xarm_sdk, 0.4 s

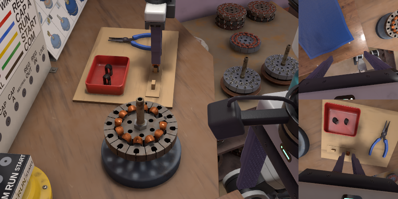R 417 -301 847, -1 1 -100, -28 -96 0, 28. L 405 285 1007, 0 0 -100, 0 -100 0, 128. Camera 584 450 1401, -14 -72 -68, -98 19 0
right.set_servo_cartesian([416.9, -301.5, 847.4, -179.8, 0.5, -16.4])
right.set_gripper_position(186)
left.set_servo_cartesian([405.3, 285.0, 1007.1, 180.0, 0.0, 0.1])
left.set_gripper_position(850)

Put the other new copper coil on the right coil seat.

right.set_servo_cartesian([418.2, -301.5, 843.1, -179.9, 0.4, -16.4])
left.set_servo_cartesian([405.3, 285.1, 1007.0, 180.0, 0.0, 0.1])
